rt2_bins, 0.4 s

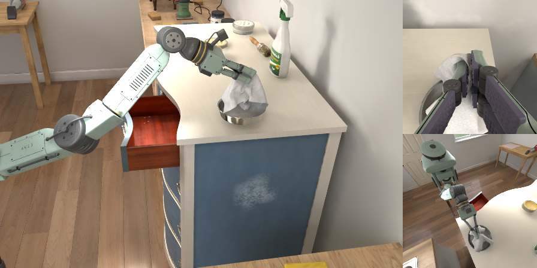R 1034 -12 1268, 89 -2 -46, -2 -100 0, 3. Camera 719 -1046 1780, 15 82 -56, 99 -16 2

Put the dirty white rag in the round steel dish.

0 119 126 90 128 150 127 243
